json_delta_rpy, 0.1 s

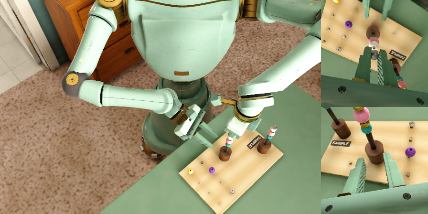R 476 105 85, 37 76 -53, 90 -44 0, 30. L 500 162 193, -5 -9 -99, -85 52 0, 12. Camera 945 10 1020, -53 -7 -84, -6 100 -5

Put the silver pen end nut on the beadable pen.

{"right": {"position": {"x": 1.2, "y": 4.1, "z": -2.7}}, "left": {"position": {"x": 0.1, "y": -0.2, "z": -0.4}, "grip": 0.00}}
